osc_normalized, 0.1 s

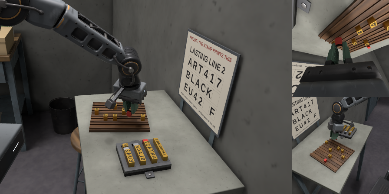R 544 219 942, 10 25 -96, -90 43 2, 15. Camera 512 -533 1369, 9 89 -45, 99 -6 8

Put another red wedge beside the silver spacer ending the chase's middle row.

[0.005, -0.071, 0.005, 0.019, -0.013, 0.111, 1.00]
